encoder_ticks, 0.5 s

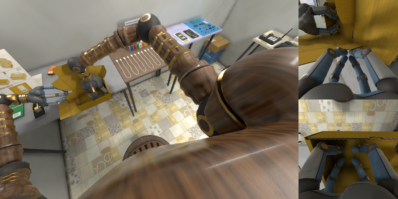R joints 6 93 -110 87 95 -71 31, 638 129 838, -1 -1 -100, 66 75 -1, 38, tips 0 -30 176, 29 0 176, 0 28 176, -29 0 176. L joints 61 48 -58 74 102 -94 -35, 714 349 875, 9 -87 -48, -74 26 -62, 12, tips 0 16 179, 15 -1 179, 0 -16 179, -16 0 179. Torso joints 269. Base. Head -26 61. Camera 94 -26 1496, 43 -22 -87, -44 -90 0
2113,3111,796,3041,3127,1242,2406,38,0,-30,176,29,0,176,0,28,176,-29,0,176,2746,2599,1384,2887,3207,973,1652,12,0,16,179,15,-1,179,0,-16,179,-16,0,179,269,0,0,2048,1748,2740

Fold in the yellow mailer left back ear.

2119,3102,791,3045,3114,1258,2402,47,0,-33,178,33,0,178,0,33,178,-33,0,178,2884,2518,1322,3174,3003,1058,1941,12,0,16,178,17,1,179,0,-16,179,-16,0,179,269,0,0,2048,1748,2740
